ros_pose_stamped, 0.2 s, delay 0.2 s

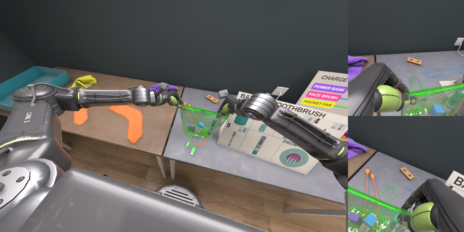R 491 -92 184, 2 28 -96, 100 -6 0, 0, tips 15 38 125, 16 57 126, 7 44 75, -10 40 67, -21 39 60. L 492 85 182, 2 -71 -71, -100 -2 0, 0, tips 20 -40 126, 16 -52 126, 6 -45 63, -10 -43 56, -22 -42 50. Base. Camera 96 21 617, 59 17 -79, 27 -96 0
right_pose: {position: {x: 0.4913, y: -0.0922, z: 0.1841}, orientation: {x: -0.720, y: -0.679, z: -0.103, w: 0.097}}
right_gripper: {position: 0.0000}
right_thumb: {thumb_x: 0.0151, thumb_y: 0.0377, thumb_z: 0.1249}
right_index: {index_x: 0.0159, index_y: 0.0570, index_z: 0.1256}
right_middle: {middle_x: 0.0065, middle_y: 0.0436, middle_z: 0.0745}
right_ring: {ring_x: -0.0098, ring_y: 0.0397, ring_z: 0.0665}
right_little: {little_x: -0.0214, little_y: 0.0389, little_z: 0.0597}
left_pose: {position: {x: 0.4916, y: 0.0849, z: 0.1824}, orientation: {x: 0.660, y: -0.647, z: 0.274, w: 0.266}}
left_gripper: {position: 0.0000}
left_thumb: {thumb_x: 0.0195, thumb_y: -0.0398, thumb_z: 0.1262}
left_index: {index_x: 0.0165, index_y: -0.0521, index_z: 0.1258}
left_middle: {middle_x: 0.0065, middle_y: -0.0449, middle_z: 0.0628}
left_ring: {ring_x: -0.0101, ring_y: -0.0427, ring_z: 0.0557}
left_little: {little_x: -0.0218, little_y: -0.0417, little_z: 0.0505}
base: {forward: 0.0000, left: 0.0000, turn_left: 0.000}

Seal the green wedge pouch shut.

right_pose: {position: {x: 0.4911, y: -0.1031, z: 0.1851}, orientation: {x: -0.723, y: -0.678, z: -0.097, w: 0.092}}
right_gripper: {position: 0.0036}
right_thumb: {thumb_x: 0.0150, thumb_y: 0.0327, thumb_z: 0.1242}
right_index: {index_x: 0.0151, index_y: 0.0601, index_z: 0.1255}
right_middle: {middle_x: 0.0065, middle_y: 0.0436, middle_z: 0.0740}
right_ring: {ring_x: -0.0098, ring_y: 0.0397, ring_z: 0.0666}
right_little: {little_x: -0.0212, little_y: 0.0389, little_z: 0.0598}
left_pose: {position: {x: 0.4913, y: 0.0845, z: 0.1826}, orientation: {x: 0.660, y: -0.647, z: 0.275, w: 0.266}}
left_thumb: {thumb_x: 0.0189, thumb_y: -0.0767, thumb_z: 0.1079}
left_index: {index_x: 0.0239, index_y: -0.0188, index_z: 0.1067}
left_middle: {middle_x: 0.0065, middle_y: -0.0447, middle_z: 0.0629}
left_ring: {ring_x: -0.0106, ring_y: -0.0421, ring_z: 0.0562}
left_little: {little_x: -0.0214, little_y: -0.0417, little_z: 0.0505}
base: {forward: 0.0002, left: -0.0001, turn_left: 0.000}
